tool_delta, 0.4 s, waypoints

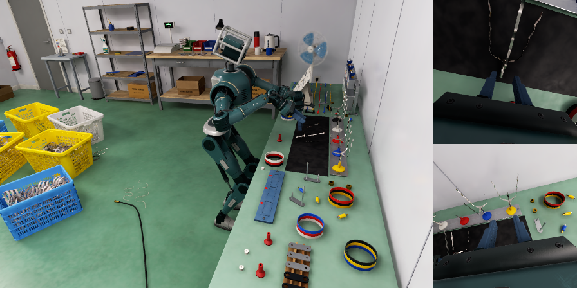R 418 616 1374, 78 57 -27, -33 0 -94, 35. L 497 802 1671, 16 99 -6, -33 -1 -94, 35. Base. Camera 887, -3 47 88, 100 6 0

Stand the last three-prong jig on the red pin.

R500500500 L507495568501501502500
